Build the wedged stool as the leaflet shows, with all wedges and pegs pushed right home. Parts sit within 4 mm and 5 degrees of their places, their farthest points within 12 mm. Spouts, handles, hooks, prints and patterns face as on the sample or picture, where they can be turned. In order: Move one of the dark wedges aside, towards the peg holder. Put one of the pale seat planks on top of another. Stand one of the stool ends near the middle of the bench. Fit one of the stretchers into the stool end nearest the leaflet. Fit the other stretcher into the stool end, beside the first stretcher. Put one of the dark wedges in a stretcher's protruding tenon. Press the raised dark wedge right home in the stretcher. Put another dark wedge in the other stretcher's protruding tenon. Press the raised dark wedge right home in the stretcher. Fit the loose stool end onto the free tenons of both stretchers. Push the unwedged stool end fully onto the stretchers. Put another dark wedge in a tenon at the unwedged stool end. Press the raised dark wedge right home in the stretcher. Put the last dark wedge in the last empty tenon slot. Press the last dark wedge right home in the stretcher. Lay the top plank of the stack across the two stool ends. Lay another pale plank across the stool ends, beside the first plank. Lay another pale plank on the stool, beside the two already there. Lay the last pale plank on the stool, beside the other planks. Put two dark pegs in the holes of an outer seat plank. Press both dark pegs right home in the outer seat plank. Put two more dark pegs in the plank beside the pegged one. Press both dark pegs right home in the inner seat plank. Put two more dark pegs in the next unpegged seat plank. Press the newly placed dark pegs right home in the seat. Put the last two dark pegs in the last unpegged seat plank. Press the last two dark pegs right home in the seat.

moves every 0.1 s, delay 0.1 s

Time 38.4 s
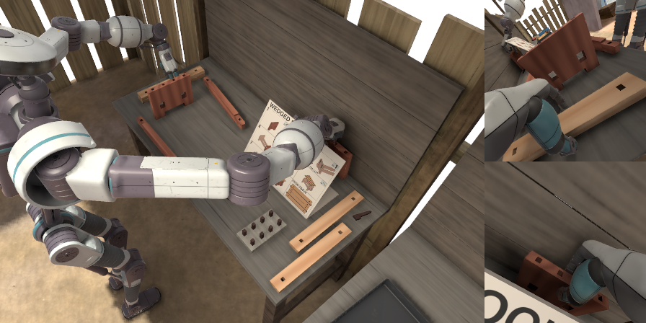C552 R586790499511599508579486560010t521536654i523580655m509554593e499699390 L401821631500600500442500581072t521488653i530396655m506396654e310723592

R500498500t503527490i505472489m500499496 L500496500t500493500i500505500m500505500
R499494499t503530489i505470488m500500496 L500491500t500491500i500508500m500508500
R499486499t503532488i505469487m500500496 L500483499t500489500i500510500m500510500
R498477499m500500496 L499475497500498500500t500491500i500510500m500506500e490485503
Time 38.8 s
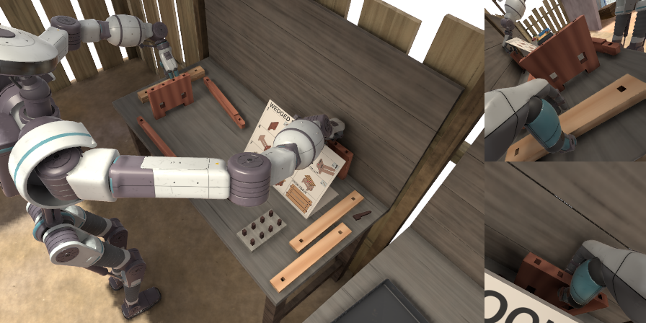C552 R586789498511599508579487560008t520537653i524577655m509554588e499699390 L401818631500600500442500581058t521481653i530402655m506402654e309722592

R497467498t505531489m500500496 L498467491500496500500t500496500i500503500m500501500e480480503
R495460497m500500496e499479489 L498463483501493500500t501489498i500508499m500504499e470478502
R494456496e499478488 L498461474501489500500t500501500i500502500m500501500e461478499
R494451497t506531489m500500496e498477487 L499457469502486499500t500502500e457476497
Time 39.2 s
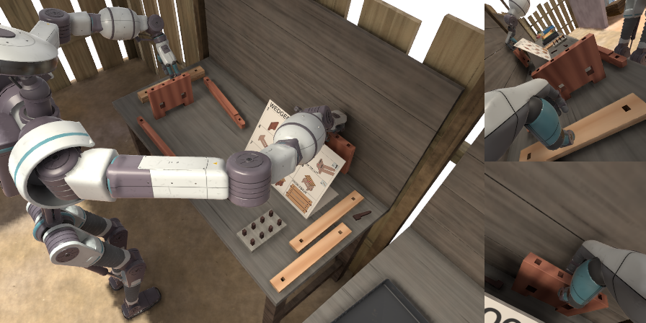C552 R585776498511599508579486560008t520537653i524577655m509554583e499693386 L401804626500600502436499577040t522470653i530412654m506408654e300715593

R494450496e498478488 L498457465502485499500t500495499i500504499m500502500
R493450497e497478488 L498457463502485499500t500501500i500499500m500503500
R492446499m500501498e497477490 L499457463502485499500t500501500
R492445499e497478491 L499460463502484499500
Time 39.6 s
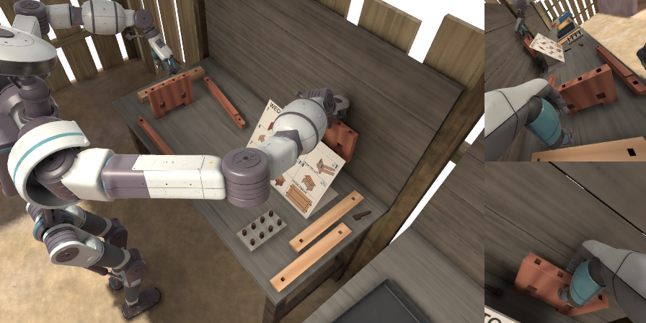C552 R582755497511599508579486560008t521537653i524577655m509554580e498683380 L401785612500600506420496560039t521471653i530412654m506410654e282705591

R491445499499499500500e496479491 L499468461502484499500
R488446499499498500500e496479492 L500476458502483499500
R484446499500496500500e495480489 L501486455502482499500
R480450498500493500500e494482486 L501494452502482499500
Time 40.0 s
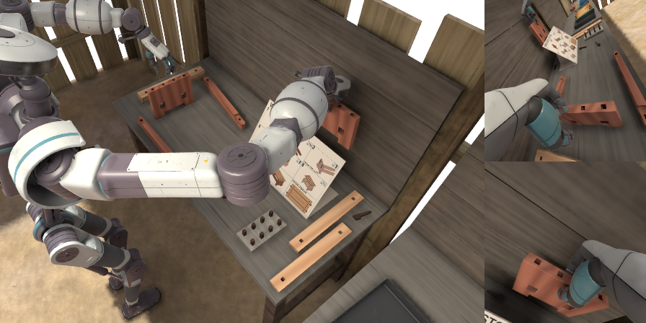C552 R578732496511599508578487562008t521537653i524577655m509555578e496674376 L401773595498599510408495539042t521473653i530410655m506411654e270699587

R473459498499490500500e494486484 L502500450503482499500
R465468500499487501500e495491484 L503502450503481499500
R457480502498484501500e495496482 L502505450503481500500
R452487503498483501500e496498484 L502506451503481500500
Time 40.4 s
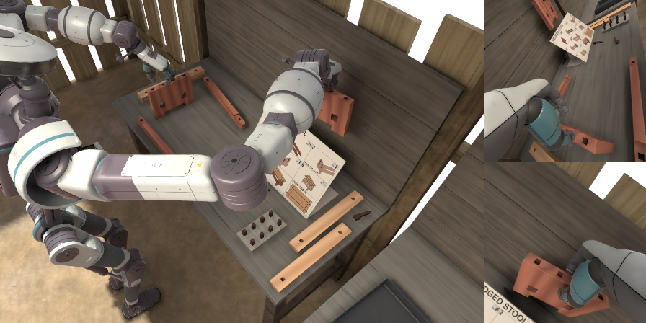C552 R565717496510599508567487574008t521537653i524577655m509555578e494669369 L401773574495599514401494512042t521473653i530410655m506411654e266699586

R448494504498482501500e496501484 L501512453503481499500
R447496504499482501500e497502486 L500518456503481499500
R446498505499481501500e497502488 L499526458504481499500
R446500505499481501500e498503490 L498533459504480499500
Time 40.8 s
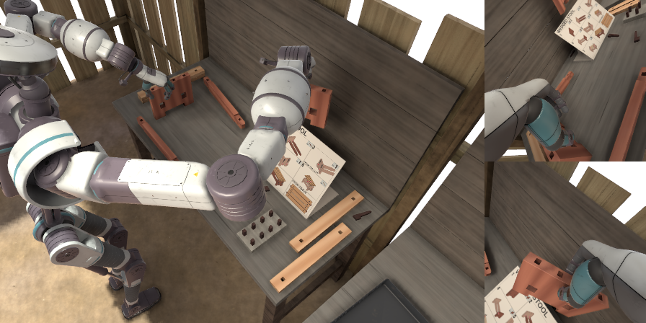C552 R543715497508599508545489589008t521537653i524577655m509555578e492668362 L402779554492598516402495483042t521473653i530410655m506411654e275702589

R447500505499481501500e498503491 L498535461504480499500
R449506503498482502500e500506495 L497539461503481500500
R454512500498482502500e500509494 L497538463503482500500
R459522496499482502500e500512492 L497538465504483500500
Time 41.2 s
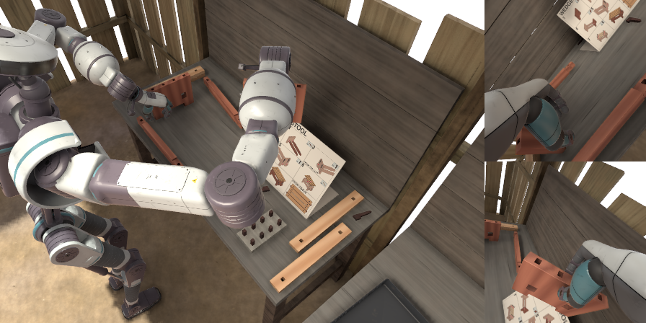C552 R521716499505600507519492598008t521537653i524577655m509555578e491670359 L400794537488598518410497456042t521473653i530410655m506411654e295715593

R465533493499483501500e500515491 L498534471504486500500
R469541490499484501500e501520492 L498529477502490501500
R470543489499484501500t506531489e501521493 L499520487501494501500
R470544490498484501500e501519494 L499513495501497501500
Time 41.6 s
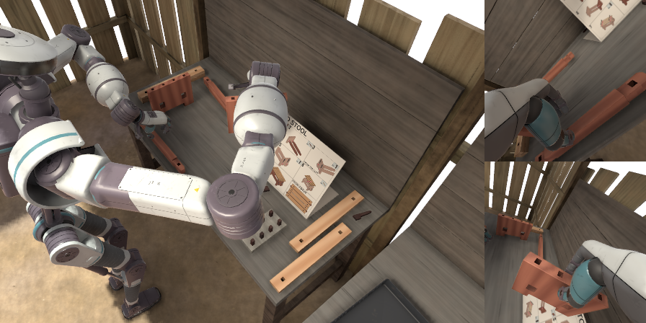C552 R506731495503600507495494600008t521537653i524577655m509555578e491676355 L400807526485597519420499440042t521473653i530410655m506411654e314732590

R470544490498484501500e501519497 L499506499
R470544489499484501500e501519497 Le499504498
R470544489499484501500e501519498
R471543489498484501500e502519501
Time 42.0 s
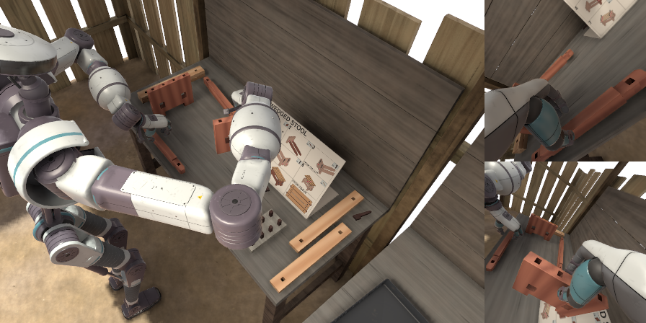C552 R493751491501600505471496596008t521537653i524577655m509555578e492684353 L399810525484597519421499439042t521473653i530410655m506411654e316735588

R471542489498484501500e502518503
R471543490499484501500e502518505
R473541491499485501500e503517507
R476538491499487501500e502516506
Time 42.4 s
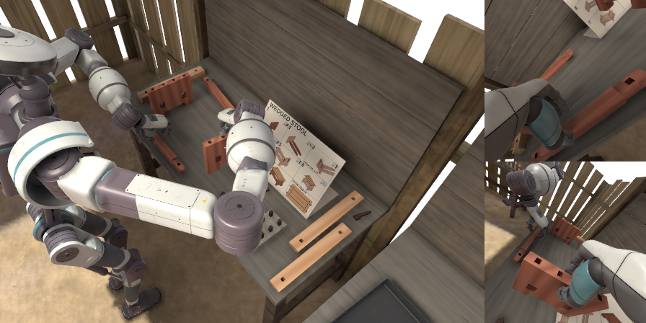C552 R481770486500600503449497586008t521537653i524577655m509555578e492692354 L400809525484597519421499439042t521473653i530410655m506411654e316736588

R481534492499490501500e502514506
R487524495499493500500
R493517497499496500500
R497508500
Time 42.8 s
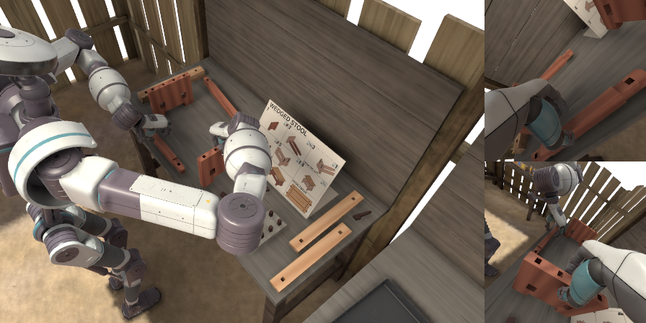C552 R474784483499600501438498579008t521537653i524577655m509555578e493698357 L399810525484597519421499439042t521473653i530410655m506411654e316736588

R499502500
L499500500
hold
Rt506531489i505470488
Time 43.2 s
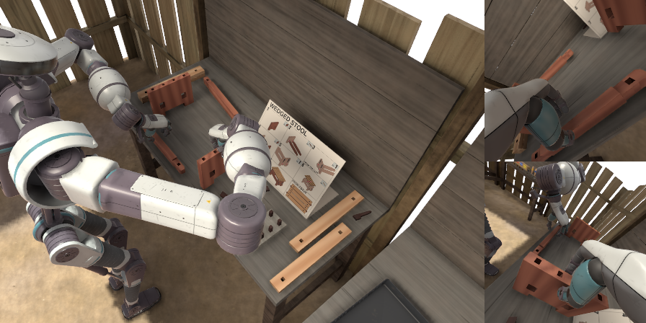C552 R473785483499600501438498578008t521537653i524577655m509555578e494700357 L399809526484597519421499439042t521473653i530410655m506411654e316736588

hold
R500499501
R500501501t506531489i502469487
R499504501500501499500
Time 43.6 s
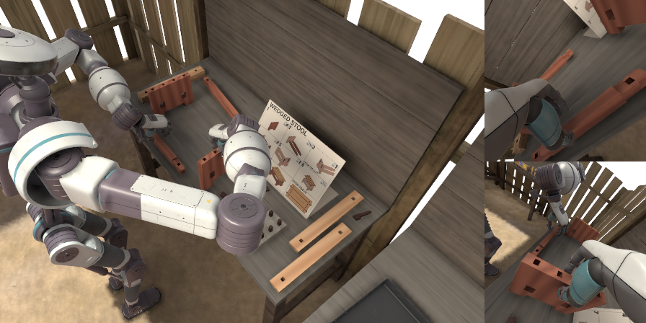C552 R473786484499600501438498578008t522537653i528577655m509555578e494700357 L399809525484597519421499439042t521473653i530410655m506411654e316736588

R499507501501502498500
R499508501t508530488i496468485
R499507501500502499500
R499505502t512530489i497468485
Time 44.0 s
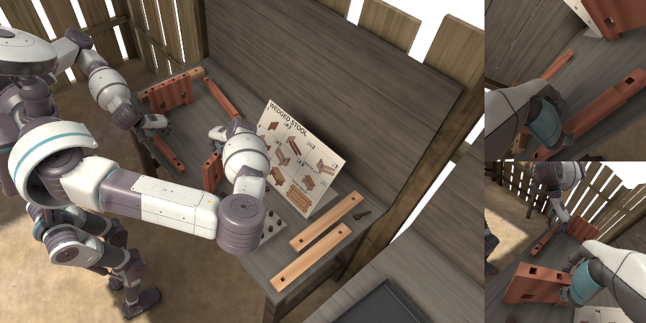C552 R473789484501600502439499579007t519538652i531576655m509555578e494701358 L399809525484597519421499439042t521473653i530410655m506411654e316736588

R500505501t509524492i498474489
Rt503509498i501491498
Rt500501500i505500501
Rt500501500i504501501
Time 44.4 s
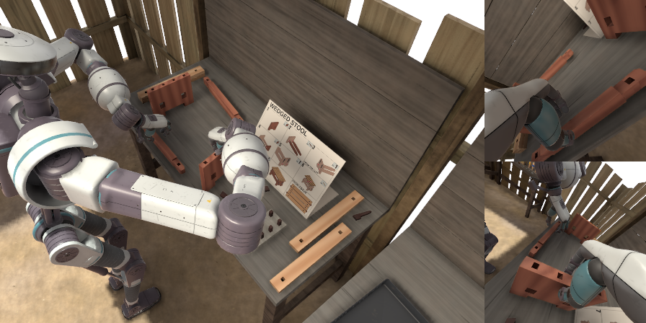C552 R473790485501600502440499580010t520536653i526577655m509555578e494701358 L399809525484597519421499439042t521473653i530410655m506411654e316736588

hold
Rt500500499i501500499
Rt501498499i502502499
Rt501494500i500507499m500499504
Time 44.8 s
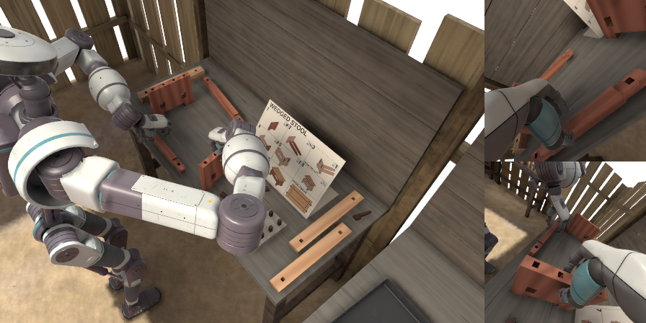C552 R473791484501600502440499580011t519535653i530579656m509555578e494702358 L399810525484597519421499439042t521473653i530410655m506411654e316736588

R500500500t502490500i497512499m500498508
Rt501491501i495512500m500498509
Ri495506500m500500508
Ri495501500m500501506
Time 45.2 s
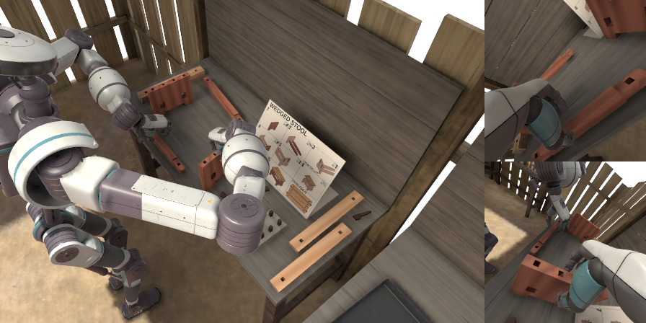C552 R473791484501600502440499580026t521526653i526592655m509553587e494702358 L399809525484597519421499439042t521473653i530410655m506411654e316736588

hold
Rm500501502
hold
hold
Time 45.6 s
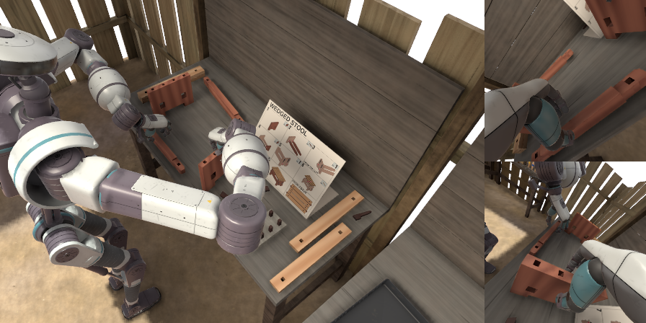C552 R473791484501600502440499580028t521524653i522592655m509554592e494702358 L399809525484597519421499439042t521473653i530410655m506411654e316736588

hold
hold
hold
hold
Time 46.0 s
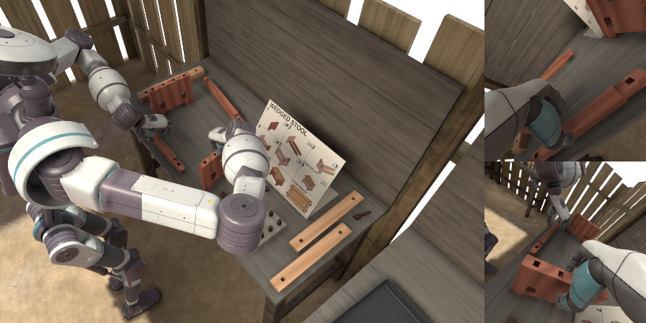C552 R473791484501600502440499580028t521524653i522592655m509555592e494702358 L399809525484597519421499439042t521473653i530410655m506411654e316736588

R500497500 L500502500
R500493500 L500504500
R500487500e500491498 L500508500
R500483500 L500511500
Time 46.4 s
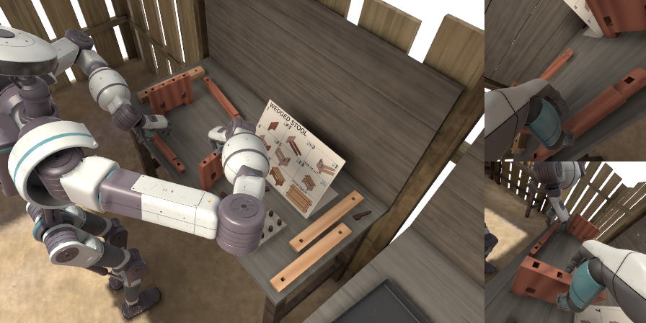C552 R473789484501600502440499580028t521524653i522592655m509555592e494701358 L399811525484597519421499439042t521473653i530410655m506411654e316736588

R500481500 L500514500
R500482500 L500515500
R500485500 L500514500
R500491500 L500512500500500499500e501503498
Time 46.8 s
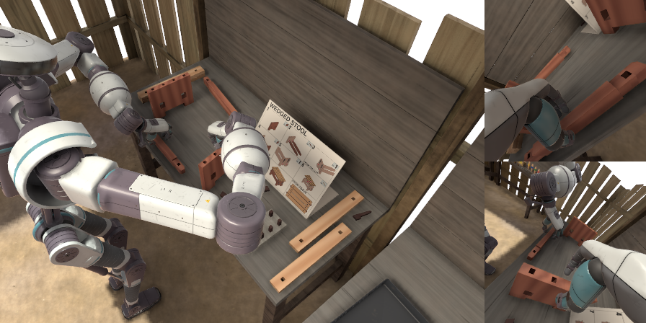C552 R473781484501600502440499580028t521524653i522592655m509555592e493698357 L399817525484597519421499439042t521473653i530410655m506411654e316739587

R500496500 L500509500
L500506500
hold
hold
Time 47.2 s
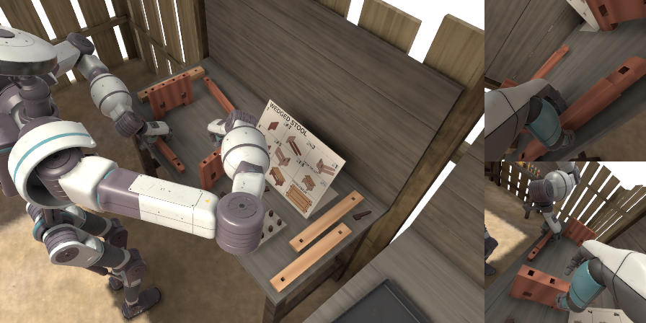C552 R473780484501600502440499580028t521524653i522592655m509555592e493697356 L399820525484597519421500439042t521473653i530410655m506411654e316740587

Li500502500m500501500
Lt500496500i500505500m500505500
Lt500493500i500508500m500508500
Lt500490500i500510500m500510500
Lt500490500i500505500m500506500
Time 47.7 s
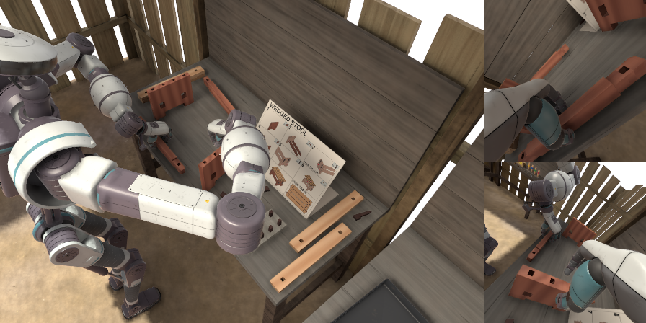C552 R473780484501600502440499580028t521524653i522592655m509555592e493697356 L399820525485597519421500439033t521469653i530415655m506416654e316740587

Li500506500m500505500
Lt501494498i500506498m500503499
Lt503474491i499519493m500510496
Lt506456480i499530487m501516493
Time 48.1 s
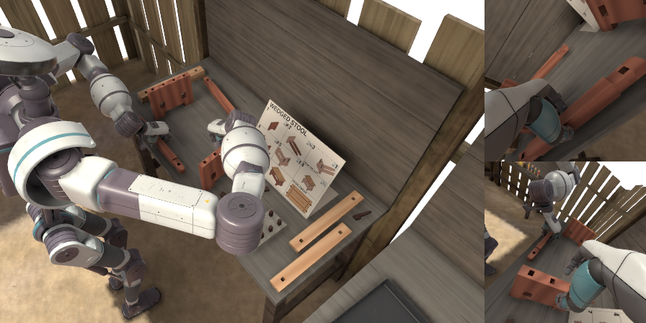C552 R473780484501600502440499580028t521524653i522592655m509555592e493697356 L399820525485597519421500439022t521464653i530422655m506421655e316740587

Lt507451475i499533485m501517492
Lt507450475i501535484m501519492
Lt507451475
hold
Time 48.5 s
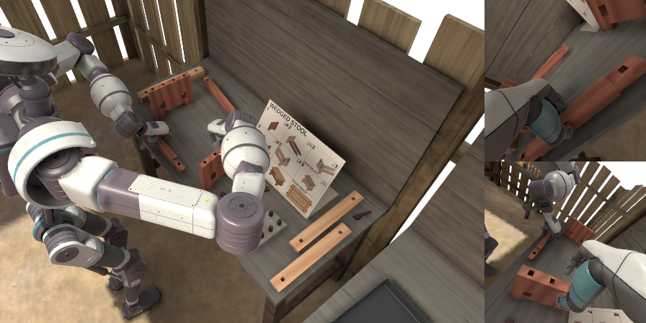C552 R473780484501600502440499580028t521524653i522592655m509555592e493697356 L399820525485597519421500439019t522462653i529423654m506422654e316740587

Lt506453477i500534485m501518492
Lt505456479i501532486m501517492
Rt501501500 Lt505459482i500529488m500515493
R501499501500502501500t501506499i500494499 L500497500t504461483i500528489
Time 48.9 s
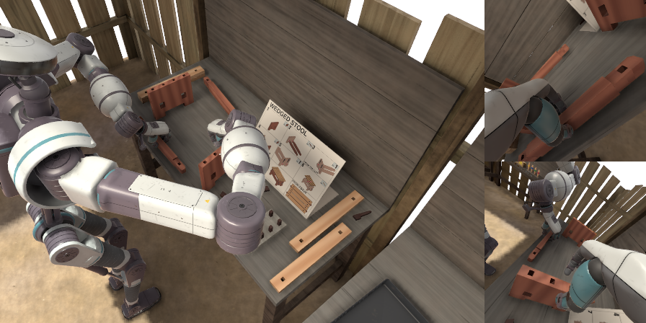C552 R473780484501600502440499580028t521524653i522592655m509555592e493697356 L399820525485597519421500439019t521462653i528423654m506422654e316740587

R503498501500504502500t501501500i500499500 L501494500t504462484i501527489m501514494
R507497501501508503500 L504488498t504463485m501514494
R510497501501511504500 L507483495t503465486i500526490
R512496501500514506500t500499500e497497492 L508477489500499500500i499525490m500514494
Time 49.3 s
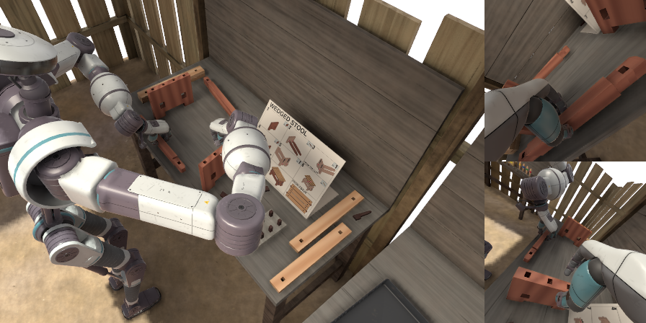C552 R475779485498600503447497585026t522526653i522590655m509555592e493697355 L400817525485597519421500439019t522462653i531423655m506422655e316740587

R514496501500516507500e497497492 L509474484500498500500t503466487i499524491m500513495
R515495502501517507500e497498491 L508473480500496500500
R514497502501517508500e497499490 L506477478500495501500e534508493
R514495502501517507500 L511481485501494501500e532506493
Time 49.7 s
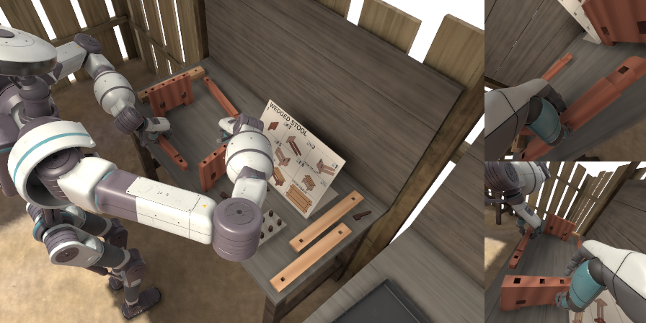C552 R480777486488599504469492595026t522526653i522590655m509555592e492696352 L403807518484597518424500435020t522463653i530423655m505422655e325740586

R515494501501518507500 L518486494501494500500t503467487i499523491e527503493
R514496501500518507500 L528495507500494500500e521500496
R514496502500517507500 L537498518500495500500e517495499
R514495502501517507500 L542498526500497500500t503466486m501513494e514491501
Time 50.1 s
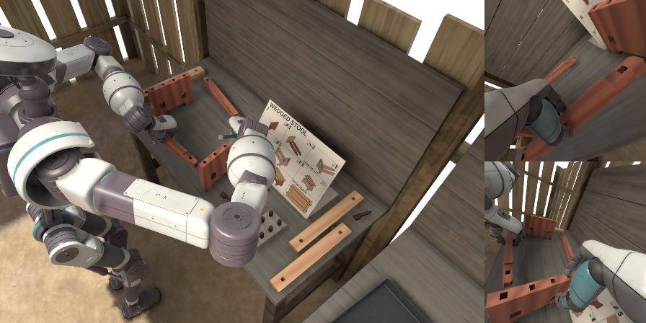C552 R486775486479597509496490599027t522525653i522590655m509555592e490695348 L413802518482597517429500429020t521463653i529423655m505423655e336742584

R514496502501517507500 L543497529500498500500e511489502
R512502501501517507500 L541497529t503465486i500524490e509489502
R510507501501517507500 L538497528t503464485i500525490e509489502
R507518499500517507500 L532502522t504463485e508494500
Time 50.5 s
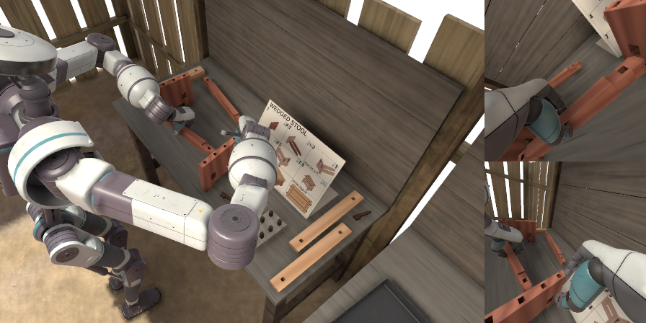C552 R491774488471594516522490597027t522525653i522590655m509555592e489694346 L431801530481597517432499427019t521463653i529423655m506423654e342738584

R504526499500517507500 L526507515m501514494e508499498
R502532500501517507500 L518509507e507502497
R500538499501517507500 L510512501e505505497
R500539498500517507500 L505510499
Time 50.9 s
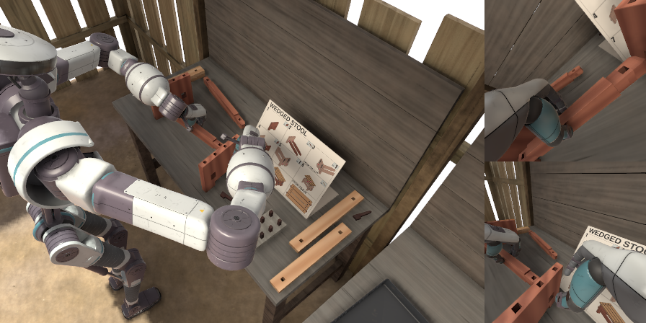C552 R493786488466591525547494588027t522525653i522590655m509555592e489695346 L440805535481597517432499427019t522463653i530423655m506423654e346737583

R499537499500516506500 L503505499
R498535501500514505500 L501502498
R497533502501511504500
R496527503501507502500
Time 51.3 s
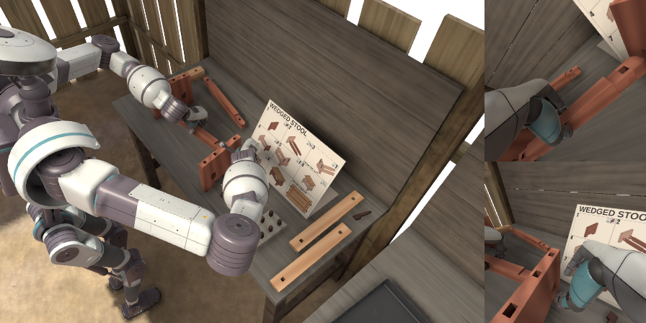C552 R492801488464588532565499576027t522525653i522590655m509555592e489706347 L442807535482597517431500427019t522463653i530423655m506423654e347739582

R496520503500504501500
R496513504
R497508503
R498503501
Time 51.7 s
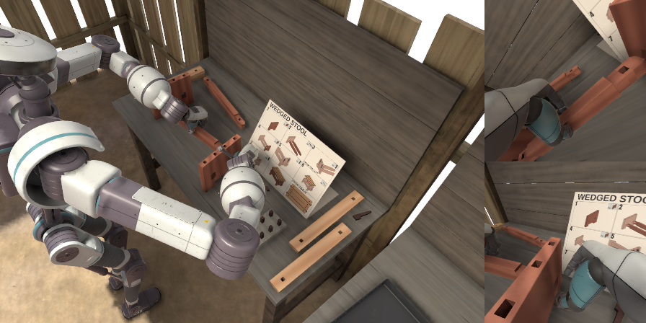C552 R490809490464587534569500573027t522525653i522590655m509555592e488714348 L442807535482597517431500427019t522463653i530423655m506423654e347739582

R499501500
hold
R500500500
hold
R499500501 L500499499
L501499498
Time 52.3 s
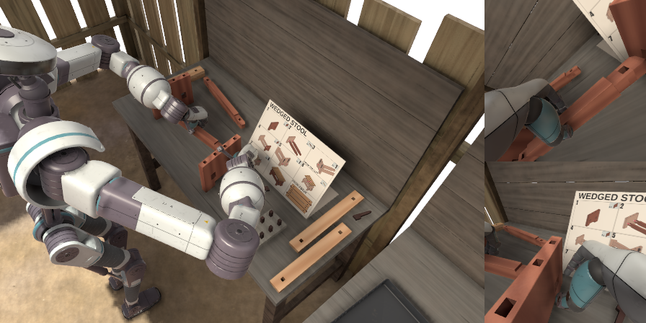C552 R490809490464587534569500573027t522525653i522590655m509555592e488715348 L442807535482597517431500427019t522463653i530423655m506423654e347739582

R497501502 L503500496
R497501503 L504500495
R497501503 L503500496500501500500
R498501502 L502499498
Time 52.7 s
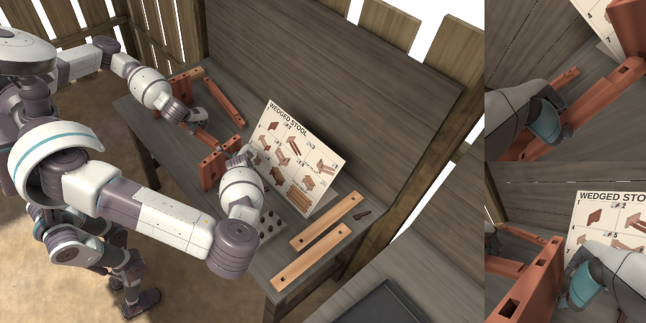C552 R489810491464587534569500573027t522525653i522590655m509555592e488716349 L443808533482597517431500427019t522463653i530423655m506423655e348739581

L501499499
hold
hold
L501499499
R499500500 L502499498
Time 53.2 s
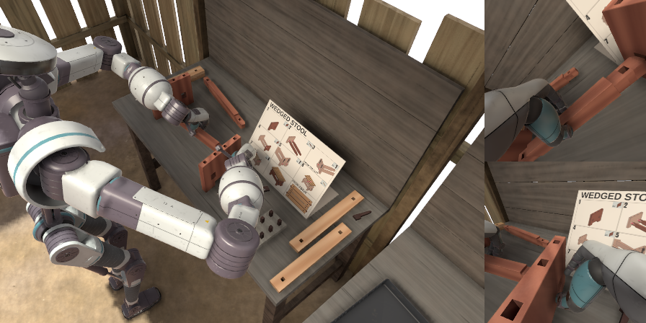C552 R489810491464587534569500573027t522525653i522590655m509555592e489717349 L443808532482597517431500428019t522463653i530423655m506423654e349740581

R499500501 L503499496
L505499495
R499501501 L506499494501500500500
R499502501 L506499494
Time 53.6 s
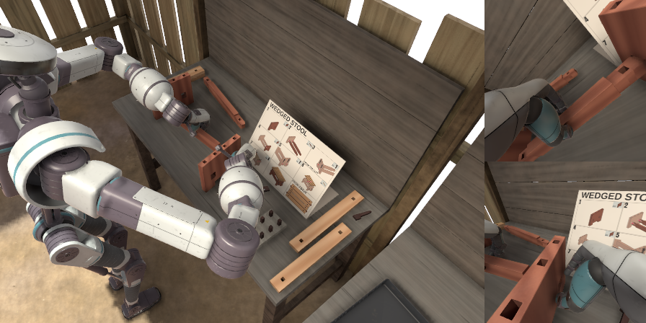C552 R488810492464587534569500573027t521525653i522590655m509555592e489717349 L445808531482597517431500428019t522463653i530423655m506423654e351740580

R499502501 L504499495
R498502502t501501500 L504499496
hold
hold
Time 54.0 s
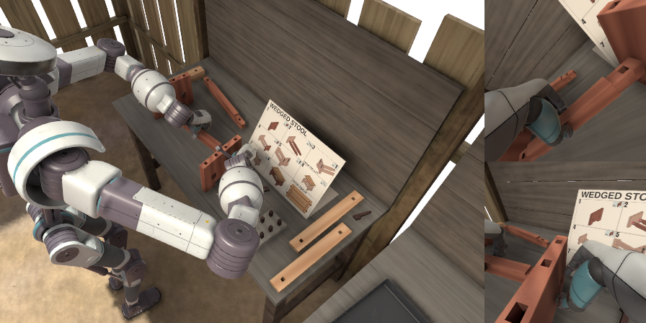C552 R489811492465587534569500572027t520525653i522590655m509555592e489717349 L446808530482597518431500428019t521463653i530423655m506423655e353741579

L502498497
Rt504501501
hold
hold
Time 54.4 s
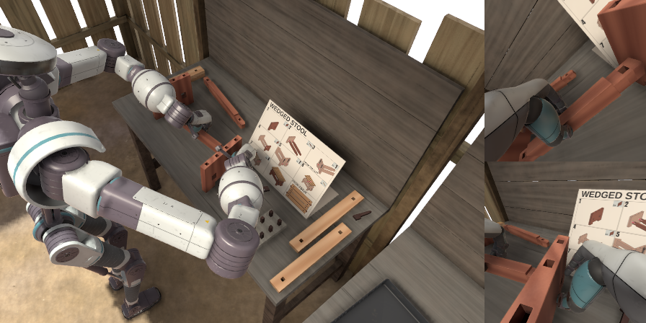C552 R489811492465587534569500573026t519525653i522590655m509555592e489717349 L446808530482597518431500428019t521463653i530423655m506423655e353741579

Rt505501500 L503498497
L505498495500500501500
Rt505501500 L507497492e513498496
Rt506501500 L509497489501500501500e517498494
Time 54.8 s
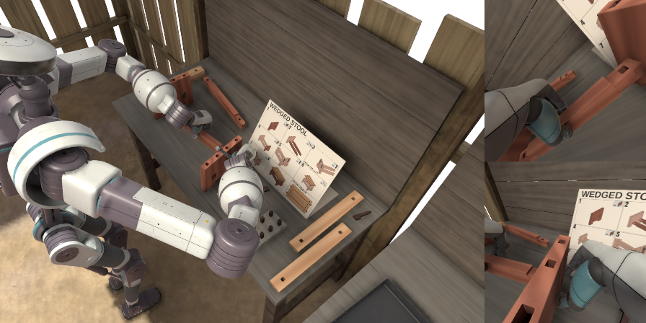C552 R489811492465587534569500573026t519526653i522590655m509555592e489717350 L447808529481596518431500427019t521463653i530423655m506422655e354741579

R497500503 L511497487501499501500
L512497485501499501500
Rt507501500 L513496484501500501500t508464486m500513494
Rt508501500 L514496484501500501500t509466487i500524491
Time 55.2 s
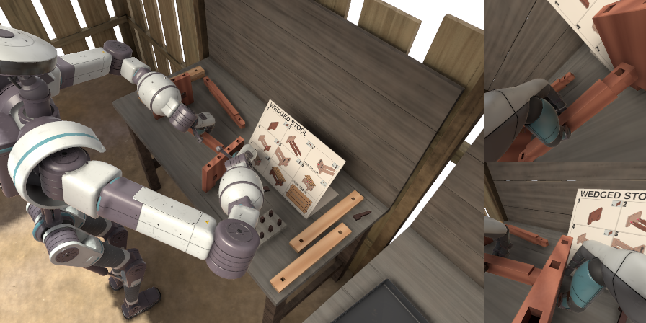C552 R489811491465587534569500572026t519526653i522590655m509555592e489717349 L450807525479596520432500426019t515463652i530423655m506422655e360741576

R494501505 L514496484501500501500t509467488i500523491m501512495
R493502506t509501500 L514496484t509468488i499522491
R493503506i500501500 L512497486500500500500t509469489i498521492m501511495e517499490
R493504507t510501500 L511497488500500500500t509470489
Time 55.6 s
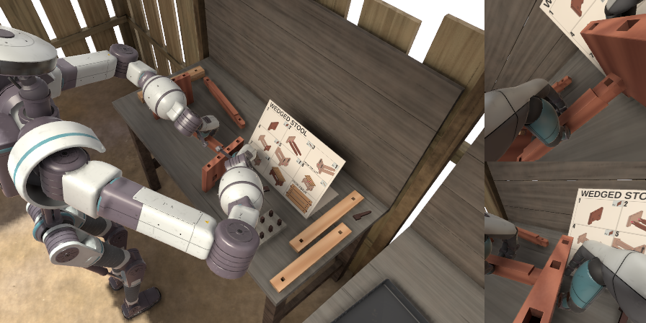C552 R489811491465587534569500572026t519525653i522590655m509555592e489717349 L454806521477595522433501426020t515463652i530423655m506422655e367742572

L509497491
R494504506t511501501 L507498493t509469489i500522492
R496502504500501500500t504505500i500495500 Lt509465487i500524491m501513495
Rt502513498i502487498m500500496 Lt510463485i500525489m501513494
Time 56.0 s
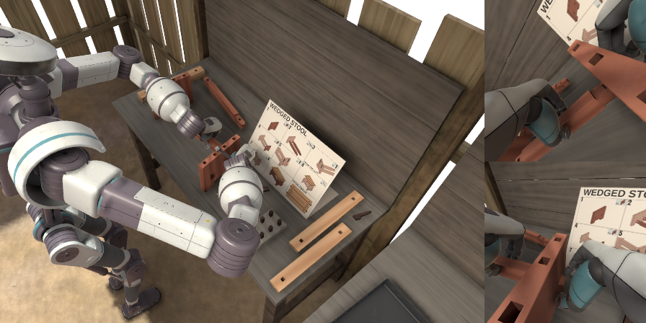C552 R488812492464587533568500573027t521525653i522591655m509555592e489718350 L457806518477595522433501426020t515463652i529423655m506422655e371742569

Rt502521496i503480496
Rt502512498i502489498m500500496 Lt509464486i501525490
Rt501505500i500497500m500500496 Lt510461484i501526489m501514494
R497499503499500499500t501501501i499501501m500500496 L501499499499500499500
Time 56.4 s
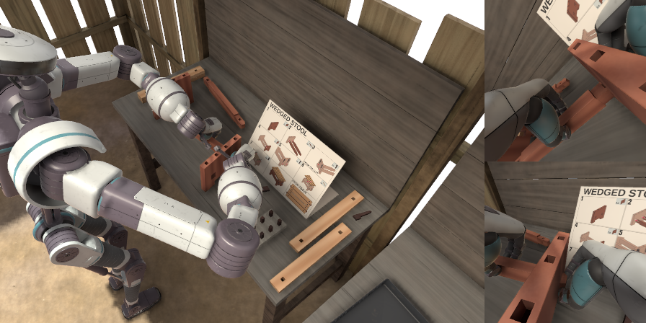C552 R488813493465588534569500572009t521537651i524577653m509555588e489719350 L457806518477595522433501426020t517463652i530423655m506423654e371742569

R495498505498500497500t501499501i499503501m500500496 L500501500498500498500
R495498505497500496500t502500501i500501501m500500496 L498504501496501496500
R495498505496499496500m500500498 L496506502495501495500
R495498506496499496500m500500501e504497509 L495508502494501494500
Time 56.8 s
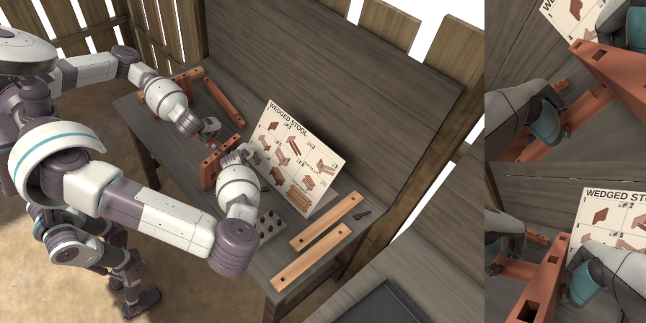C552 R487812493469590530569500572010t520536653i523579654m509555582e489720351 L456807519480596519434501425019t517463652i531423655m507423654e369743570

R495498505497500496500m500500503e504498509 L496508503494501494500
R495498504497500496500t502501500m500500504e503499508 L496507503494501494500
R495498504496500496500m500500504e503501508 L496507502495501494500
R497497504496500496500t501501500 L497505501496501495500
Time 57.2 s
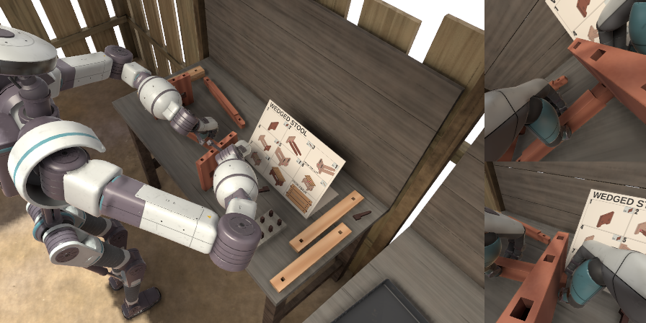C552 R486811494475593525569499572011t520536653i523579654m509555586e490719354 L454811520488599511434500425019t517463652i531423655m507423654e360746574

R497498504496500496500m500500502 L498504501497501497500t505470489i498520492m500510496
R498498503m499500502 L499501500t501490498i499507498m500504499
Rt501501500 Lt500501500i501500500m500499500
L500500499499500500500i501500500
